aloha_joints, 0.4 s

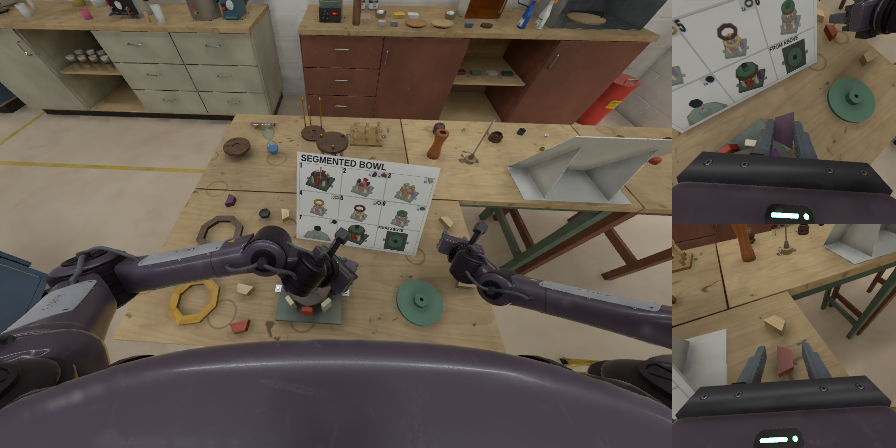R joints 38 72 -92 107 24 -51 -89, 499 -389 68, 75 -32 -59, -39 -92 0, 51. L joints 46 39 -79 127 -48 -52 -85, 366 -33 145, 41 -44 -80, -72 -69 1, 26. Torso joints 805. Base. Head 0 56. Camera 126 -2 704, 56 0 -83, 0 -100 0
[0.811, 0.676, -1.376, 2.209, -0.842, -0.910, -1.480, 0.23, 0.669, 1.264, -1.603, 1.863, 0.411, -0.897, -1.558, 0.46, 0.805, 0.000, 0.000, 0.000, 0.000, 0.977]

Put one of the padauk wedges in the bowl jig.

[0.696, 0.647, -1.339, 2.261, -0.948, -1.194, -1.186, 0.00, 0.669, 1.264, -1.602, 1.864, 0.411, -0.898, -1.558, 0.46, 0.805, 0.000, 0.000, 0.000, -0.002, 0.977]
